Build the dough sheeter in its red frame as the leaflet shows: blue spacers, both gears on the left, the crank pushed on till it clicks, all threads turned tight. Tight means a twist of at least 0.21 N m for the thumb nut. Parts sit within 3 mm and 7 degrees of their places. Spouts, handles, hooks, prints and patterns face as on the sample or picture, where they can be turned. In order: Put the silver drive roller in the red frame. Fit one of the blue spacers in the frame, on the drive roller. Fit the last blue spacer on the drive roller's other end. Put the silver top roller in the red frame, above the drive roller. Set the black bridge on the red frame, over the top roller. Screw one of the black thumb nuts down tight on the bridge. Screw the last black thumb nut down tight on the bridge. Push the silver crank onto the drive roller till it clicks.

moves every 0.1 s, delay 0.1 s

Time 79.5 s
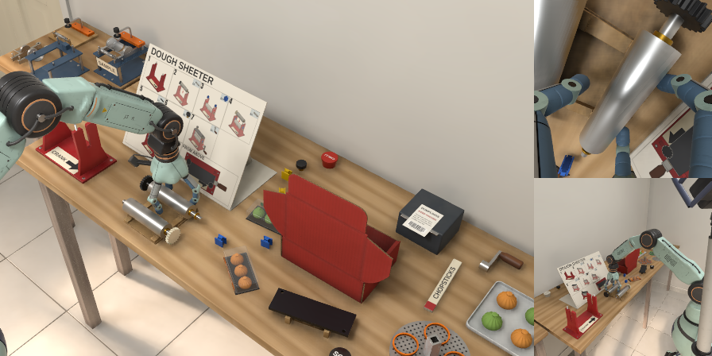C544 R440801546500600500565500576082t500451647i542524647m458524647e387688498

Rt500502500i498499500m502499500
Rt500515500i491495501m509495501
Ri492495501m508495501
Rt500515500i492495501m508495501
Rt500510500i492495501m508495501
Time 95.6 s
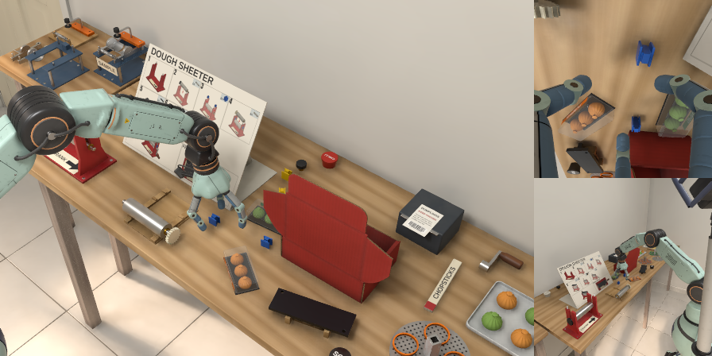C544 R472792523513599490586494551088t500453647i541523646m447531647e397690489

R497499515506499508500
R498500509504500505500
hold
hold
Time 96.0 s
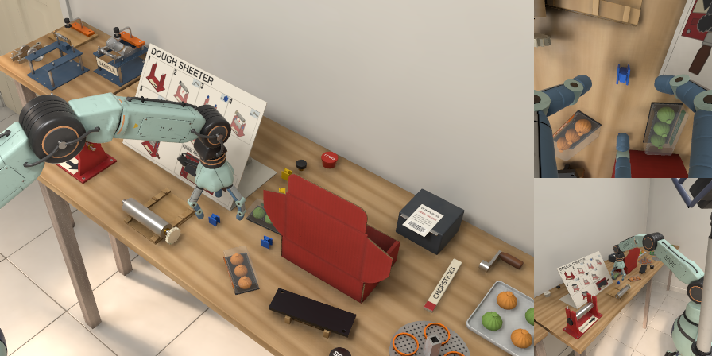C544 R470791530500600499586500552088t500453647i541523646m447531647e400696489

R500500500
hold
R500501500
R500508500
R500516499
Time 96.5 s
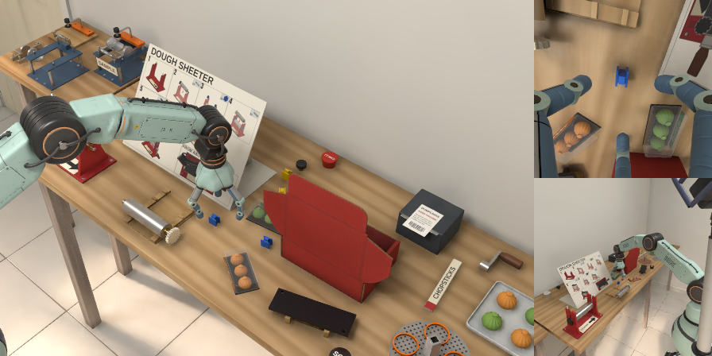C544 R470792530500600500586500551088t500453647i541523646m447531647e400696489

R499518499
R499516499
R500514500
R500512500
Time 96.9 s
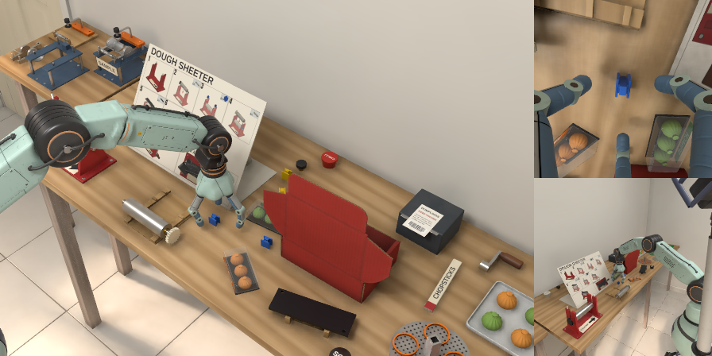C544 R470799530500600500586500551088t500453647i541523646m447531647e401699490

R500508500
R500504500
R500502500
hold
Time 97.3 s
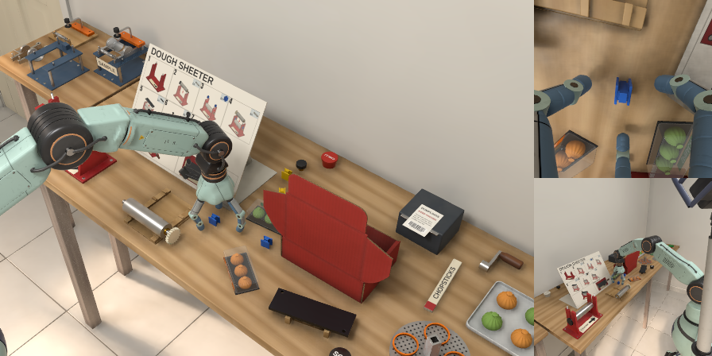C544 R470802530500600500586500551088t500453647i541523646m447531647e402701490

hold
hold
Rt500520500i488493501
Rt500517502i491495503
Rt500517501i491495503
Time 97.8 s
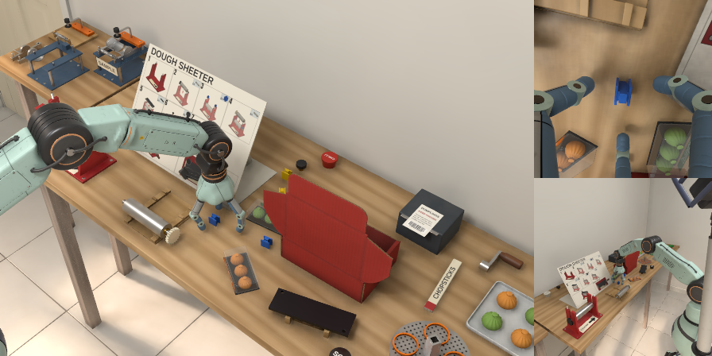C544 R470802530500600500586500551078t500462648i536521647m447531647e402701490

Rt500518499i489494501
Ri487493499
Ri486492498
Ri487493498
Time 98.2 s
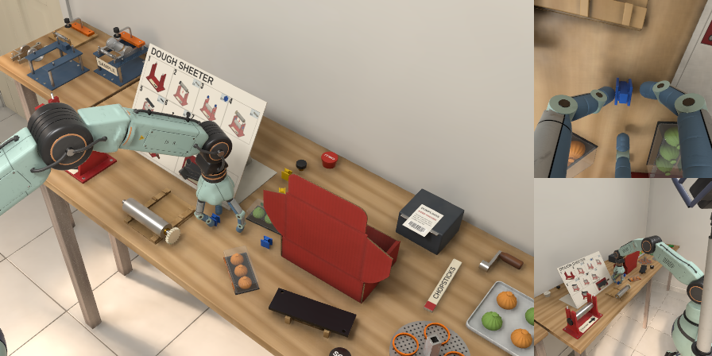C544 R470802530500600500586500551055t500483647i524514649m447531647e402701490

hold
Ri494496499
Rt500501499i493494497
Rt500503499i491492496
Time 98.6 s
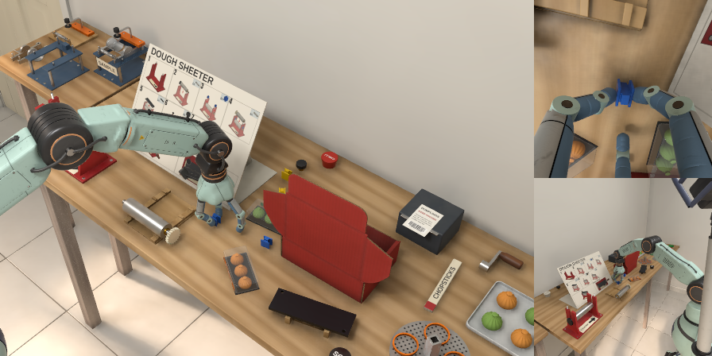C544 R470802530500600500586500551049t500483647i516510648m447531647e402701490

Rt500504498i490491494
R500499500t500506497i490490493
R500493500t500508496i491490493
R500484500t500510495i492490493
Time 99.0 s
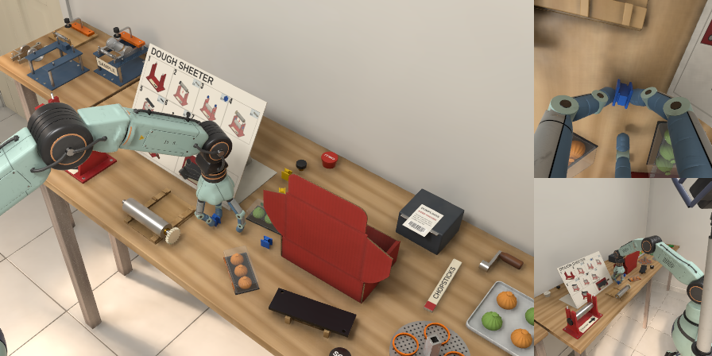C544 R470802530500600500586500551047t500482647i512508646m447531647e402701490

R499472500
R498461501
R496454503
R495450506
